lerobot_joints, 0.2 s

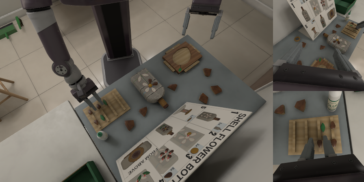R joints 3 32 84 34 86 18 64, 545 -145 45, 48 29 -83, 52 -86 0, 29. L joints 46 1 58 103 95 49 11, 413 311 245, 72 -33 -60, -52 -84 -16, 94. Torso joints 751. Base. Camera 780 1 675, -39 6 -92, 20 98 -2
{"right_j1.pos": 3.1, "right_j2.pos": 32.5, "right_j3.pos": 83.7, "right_j4.pos": 33.7, "right_j5.pos": 86.4, "right_j6.pos": 18.4, "right_j7.pos": 64.2, "right_grip.pos": 31, "left_j1.pos": 46.0, "left_j2.pos": 0.8, "left_j3.pos": 57.5, "left_j4.pos": 103.4, "left_j5.pos": 94.6, "left_j6.pos": 49.1, "left_j7.pos": 11.2, "left_grip.pos": 100, "t1.pos": 751.4, "forward.pos": 0.0, "left.pos": 0.0, "turn_left.pos": 0.0}

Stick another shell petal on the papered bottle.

{"right_j1.pos": 1.9, "right_j2.pos": 33.8, "right_j3.pos": 84.2, "right_j4.pos": 31.6, "right_j5.pos": 89.5, "right_j6.pos": 16.0, "right_j7.pos": 65.4, "right_grip.pos": 31, "left_j1.pos": 46.0, "left_j2.pos": 0.8, "left_j3.pos": 57.5, "left_j4.pos": 103.4, "left_j5.pos": 94.6, "left_j6.pos": 49.1, "left_j7.pos": 11.2, "left_grip.pos": 100, "t1.pos": 751.4, "forward.pos": 0.1, "left.pos": -0.1, "turn_left.pos": 0.0}
